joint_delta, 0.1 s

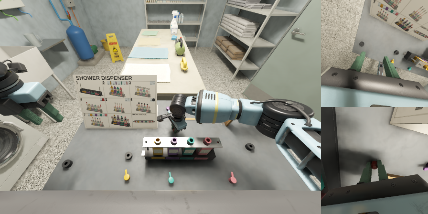R joints 100 22 -98 90 76 -78 -45, 495 -81 794, 1 -1 -100, 90 43 0, 18. L joints 127 76 -84 124 -77 102 -122, 381 357 1055, 1 -1 -100, 15 -99 1, 52. Torso joints 426. Base. Head 0 48. Camera 182 0 1333, 67 0 -74, 0 -100 0

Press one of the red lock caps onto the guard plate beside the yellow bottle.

R500500500500500500500483
